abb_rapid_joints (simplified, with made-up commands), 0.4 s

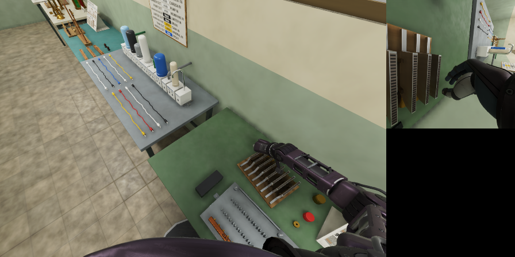R joints 29 52 -59 77 50 -24 -52, 514 -325 114, 45 -45 -77, 41 87 -27, 16, tips 13 25 105, 20 54 105, 5 54 106, -9 34 55, -18 32 50. Torso joints 901. Base. Camera 124 1 793, 59 4 -81, 6 -100 0
MoveAbsJ [29.3,52.2,-59.4,76.5,49.8,-24.1,-52.2], v10, fine, tool0;
g_MoveTo 16.2;
Set_thumb [12.7,25.0,104.7];
Set_index [19.9,53.8,105.3];
Set_middle [5.2,53.8,105.5];
Set_ring [-8.5,34.1,55.1];
Set_little [-18.1,32.4,50.2];
Set_torso [901.1];
Set_base [0.0,0.0,0.0];

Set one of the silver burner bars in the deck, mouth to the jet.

MoveAbsJ [28.2,48.5,-52.9,69.1,64.0,-26.2,-37.7], v80, fine, tool0;
g_MoveTo 16.0;
Set_thumb [12.7,25.4,104.2];
Set_index [19.8,53.1,105.5];
Set_middle [5.2,54.0,105.5];
Set_ring [-8.6,34.2,55.0];
Set_little [-17.6,32.3,50.5];
